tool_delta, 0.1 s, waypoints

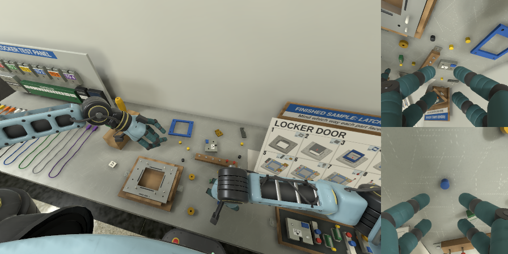R 116 559 147, 10 98 16, -86 0 52, 34, tips 18 -25 131, 19 25 131, -19 25 131, -19 -25 131. L -114 453 321, 62 77 14, -23 0 97, 21, tips 19 18 131, 19 -19 131, -19 -18 131, -19 18 131. Base. Camera 613, 0 77 63, 100 0 0

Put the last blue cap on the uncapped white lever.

R500500499500498498499i500500500m500500500r500500500 L499500501500500500499t500500500i500499500m500501499r500500500 B500500500
